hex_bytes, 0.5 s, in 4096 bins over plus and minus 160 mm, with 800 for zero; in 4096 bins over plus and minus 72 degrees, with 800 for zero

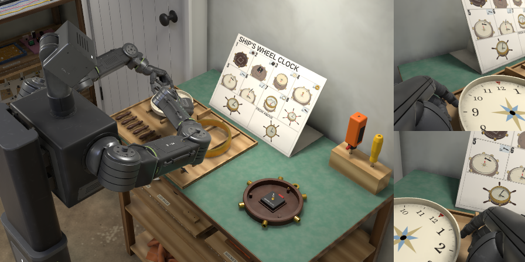R -69 1208 1615, -20 88 42, 90 0 43, 41, tips 10 3 105, 12 76 106, 5 37 61, -8 34 54, -18 33 49. L -139 1209 1758, 28 77 -58, -90 0 -44, 41, tips 11 -3 104, 12 -76 106, 6 -37 62, -9 -33 55, -18 -33 50. Base. Camera 2054, 0 63 78, 100 1 0

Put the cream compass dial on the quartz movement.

5D48BE4B983A7F7799808800800800800800800800800800800800800800800800BE67D68D484E80179F80D7E87FE7FD8008008008007FF7F48008008007FD8007F4800800800
